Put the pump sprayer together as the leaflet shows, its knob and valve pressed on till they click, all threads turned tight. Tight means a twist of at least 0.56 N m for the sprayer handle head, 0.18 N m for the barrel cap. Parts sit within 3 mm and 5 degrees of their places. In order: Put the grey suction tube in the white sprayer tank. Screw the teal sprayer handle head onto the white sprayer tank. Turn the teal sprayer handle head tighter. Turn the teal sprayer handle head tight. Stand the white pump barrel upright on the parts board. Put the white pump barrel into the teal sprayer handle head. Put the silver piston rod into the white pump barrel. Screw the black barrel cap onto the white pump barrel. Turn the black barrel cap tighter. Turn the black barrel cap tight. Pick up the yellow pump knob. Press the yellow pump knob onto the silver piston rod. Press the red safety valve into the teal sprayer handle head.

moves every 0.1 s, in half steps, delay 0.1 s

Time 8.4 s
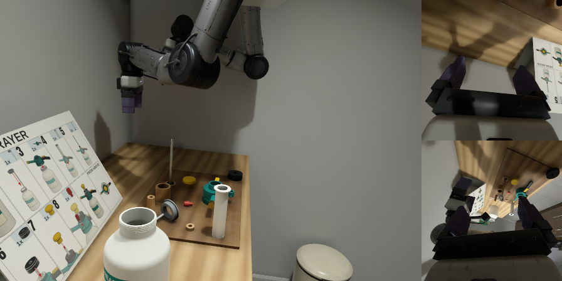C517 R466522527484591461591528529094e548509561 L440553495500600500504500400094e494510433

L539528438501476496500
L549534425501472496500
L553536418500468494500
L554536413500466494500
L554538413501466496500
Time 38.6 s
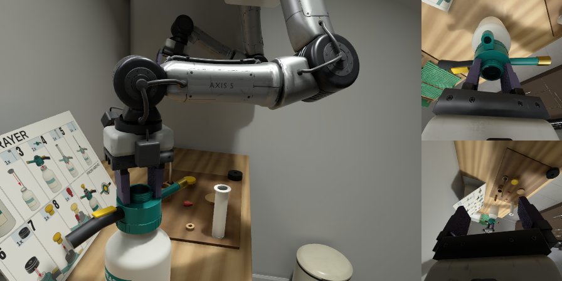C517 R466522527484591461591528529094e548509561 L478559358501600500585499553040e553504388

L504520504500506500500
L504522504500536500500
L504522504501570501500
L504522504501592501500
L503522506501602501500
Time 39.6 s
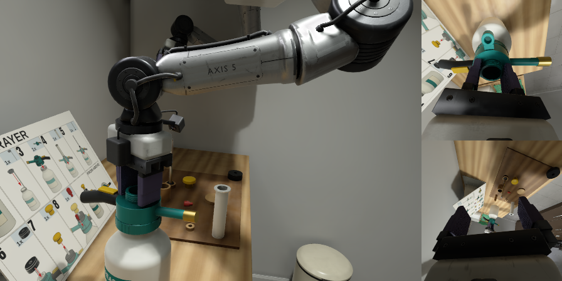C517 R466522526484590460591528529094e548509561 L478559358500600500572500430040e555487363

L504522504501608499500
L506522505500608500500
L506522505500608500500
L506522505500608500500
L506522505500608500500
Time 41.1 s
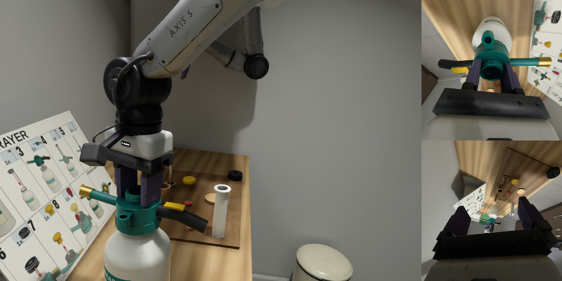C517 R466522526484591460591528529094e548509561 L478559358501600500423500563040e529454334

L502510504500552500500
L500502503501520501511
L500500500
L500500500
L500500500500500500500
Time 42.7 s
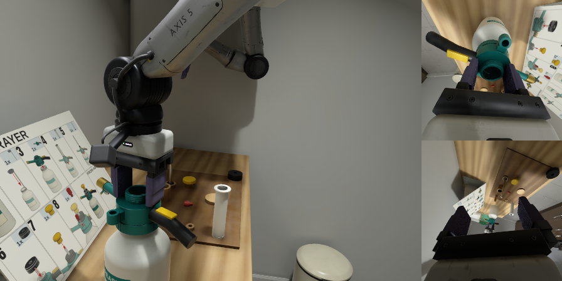C517 R466522527484591461591528529094e548509561 L478559358500600500402500520051e532456335

L501500501500394500500
L500500500500396500500
L500502500499396499500e533532520
L500502500499394499500
L501502501500394500500
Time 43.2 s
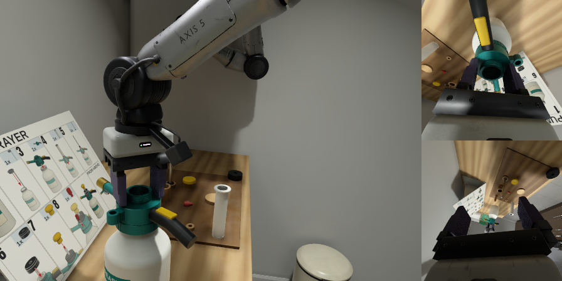C517 R466522527484591461591528529094e548509561 L477559358501600500429501430051e540463339

L500500500500396500500
L500500500500396500500e539546537
L499500501499396499500
L500502500499396499500
L499500499497396500500
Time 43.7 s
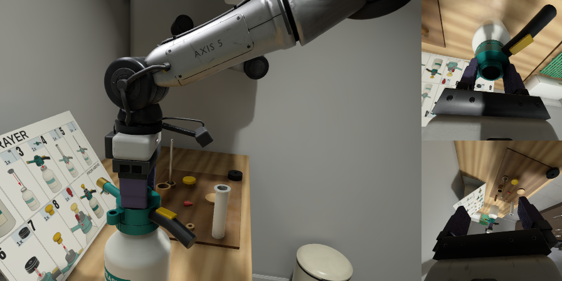C517 R466522527484591461591528529094e548509561 L478559358501600501518501402051e549475349

L500500500499394501500
L500502503500394500500
L500502500500396500500
L500500500499396499500
L500500500499396499500
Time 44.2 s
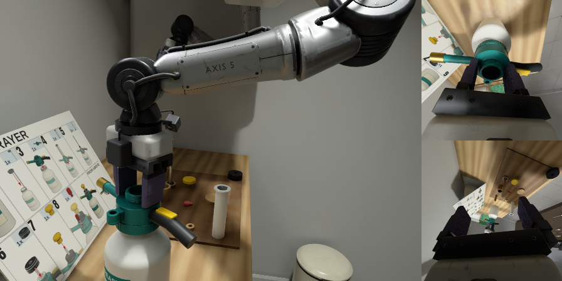C517 R466522527484591461591528529094e548509561 L478559358500600501592500460051e555489365

L499500501499398499500
L500502500499404499500
L500502500500416500500
L500500500499450501500
L500500500
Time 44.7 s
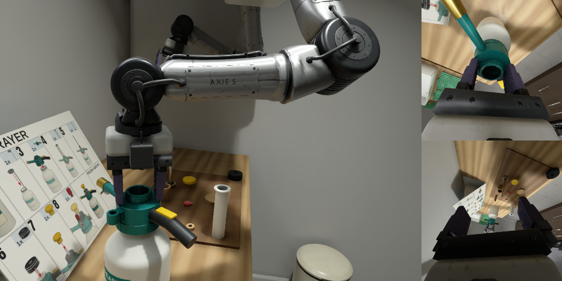C517 R466522527484591461591528529094e548509561 L478559358501600501592499539051e555500379

L499500499499498499500
L500500500500500500479
hold
hold
hold
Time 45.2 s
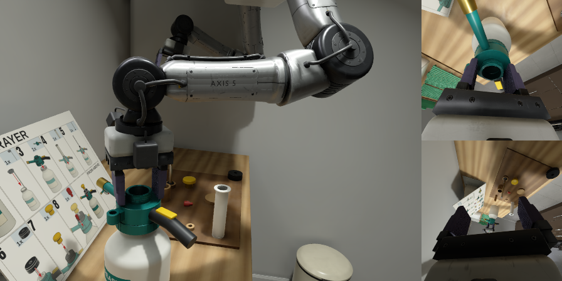C517 R466522527484591461591528529094e548509561 L478559358500600500589500546051e555501381

hold
hold
hold
hold
L501512501
L504520504500506500500
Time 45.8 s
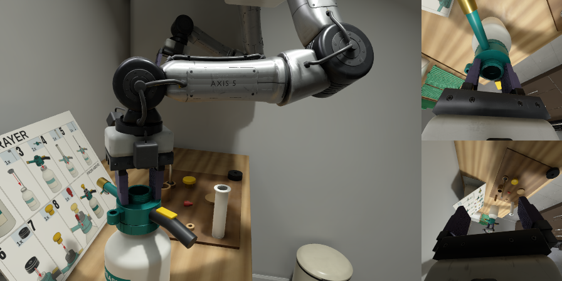C517 R466522527484591461591528529094e548509561 L477559358500600501589499546041e555501381

L506522505500534500500
L504522504500566500500
L506522505500590500500
L506522505500600500500
L506522505500604500500e494450428
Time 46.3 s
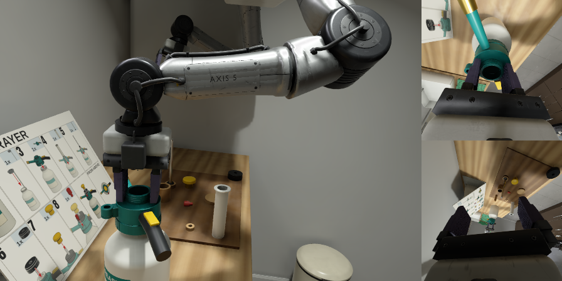C517 R466522526484590460591528529094e548509561 L477559358500600501599500486041e556493369

L506522505500604500500
L507522504499604499500
L506522505499604499500
L507522504500604497500
L507522504500606497500
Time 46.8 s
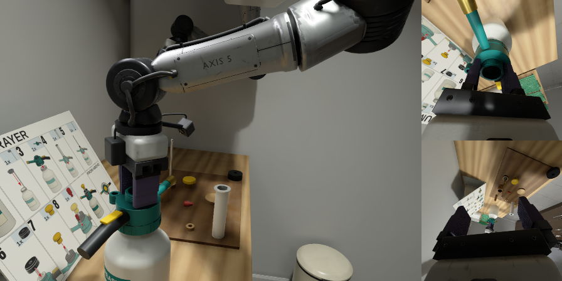C517 R466522526484590460591528529094e548509561 L477559358499600501554501416041e553481355

L507522504499606499500
L507522504499604499500
L507522504499604499500
L507522504499604499500
L507522504499604499500
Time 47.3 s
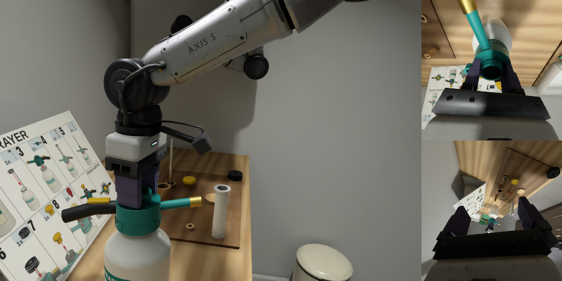C517 R466522526484591460591528529094e548509561 L477560358500600501452501412041e541465340

L509522503499602499500
L509522503500594500500
L506522503500586500500
L507524504500568500500
L507528504500548500500
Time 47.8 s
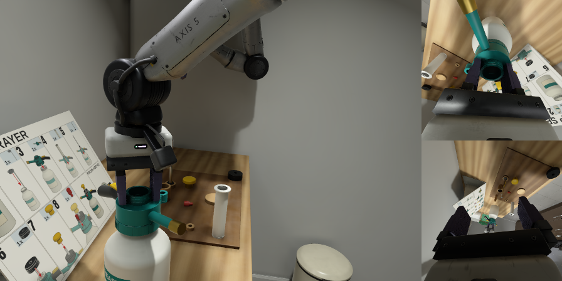C517 R466522527484591460591528529094e548509561 L477560358501600501405501470041e534459336

L509530505500540500500
L510534504500540500500
L509534505500540500500
L509534505500538500500
L509532505500538500500
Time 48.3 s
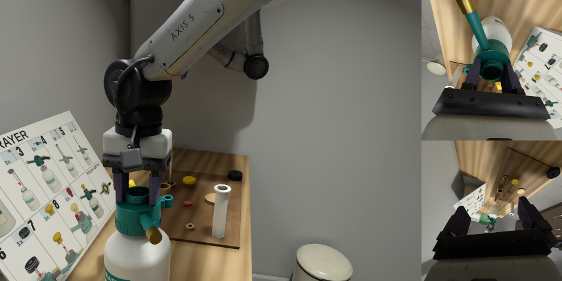C517 R466522526484590460591528529094e548509561 L477560358500600500400500509042e530457335

L509530505500540500500
L510530507501542499500
L510530507501540499500
L512530508501526499500
L512530508
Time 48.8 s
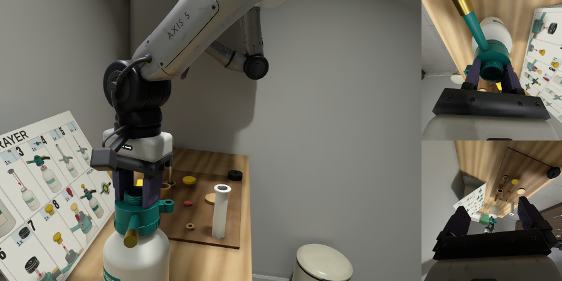C517 R466522526484590460591529529094e548509561 L477560358500600500408500538041e529455334

hold
hold
L512532508501518499500
L512534508501528499500
L512536508501522499500
hold
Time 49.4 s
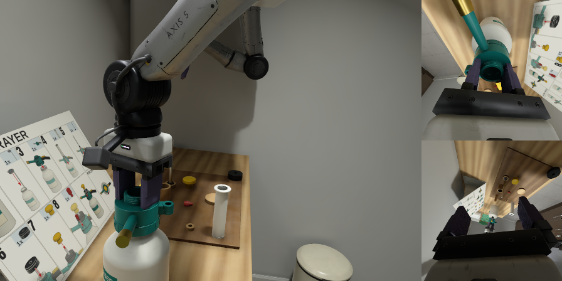C517 R466522526484590460591529529094e548509561 L477560357500600500412500548041e528455334

hold
L506518505500502500500
L501504501e506506503
L500502500500500500500e504502501
L500500500500498500517e501502501
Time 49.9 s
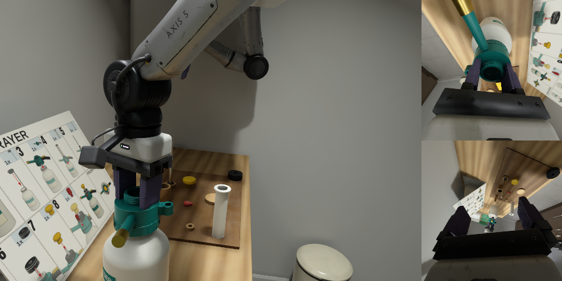C517 R466522527484591461591528529094e548509561 L477560357500600500413500550041e528455334

L500500500
hold
hold
hold
hold
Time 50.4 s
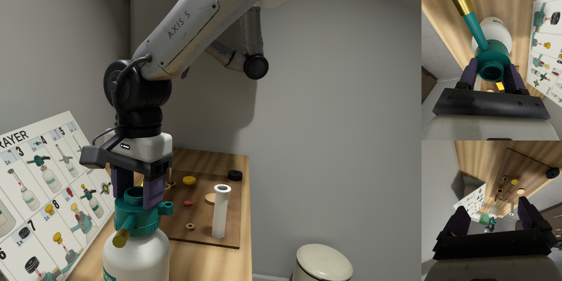C517 R466522527484591461591528529094e548509561 L477560357500600500413500549058e528455334

hold
hold
L500490500
L501476501500502500497
L507468510500506500500
L516468524500510500500
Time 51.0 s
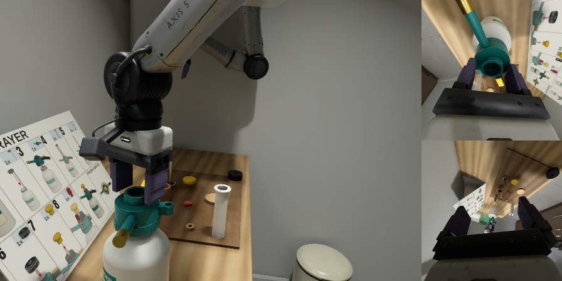C517 R466522527484591461591528529094e548509561 L478556358500600500414500550055e528450332

L533482547500518500500
L545500569501526499500
L541510591501530499500
L527510602500534500500
L512510607500536500500
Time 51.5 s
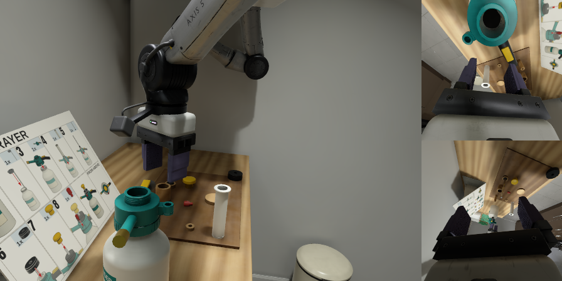C517 R466522527484591461591528529094e548509561 L487554378500600500428500570055e530455334

L503510607500534500500
L505508603500534500500
L516508594500536500500
L536508578500538500500
L558508560501536501500e523528522
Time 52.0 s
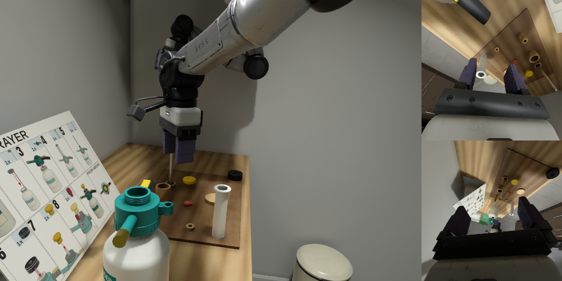C517 R466522527484591461591528529094e548509561 L491557404500600500455500589055e532473343

L583508537500534500500e534504507
L597510520501534499500e535488498
L589522507500530500500
L572536505500522500500
L544538506500512500500
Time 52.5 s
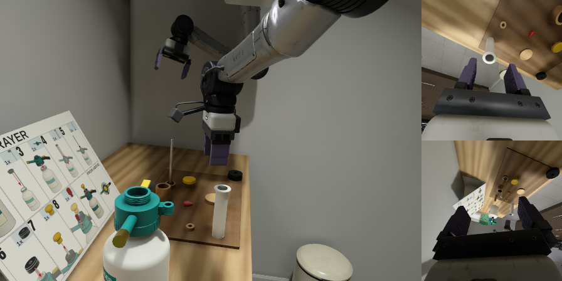C517 R466522527484591461591528529094e548509561 L513562409500600500482500598055e540473345

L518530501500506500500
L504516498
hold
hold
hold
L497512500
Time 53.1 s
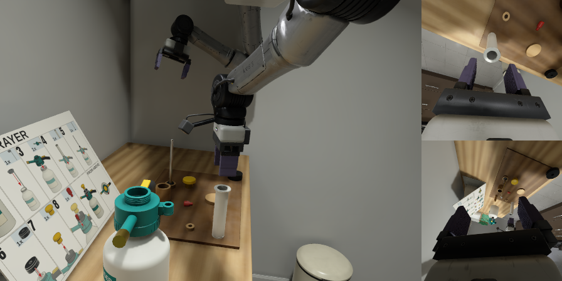C517 R466522527484591461591528529094e548509561 L515566409500600500485500599055e542475346

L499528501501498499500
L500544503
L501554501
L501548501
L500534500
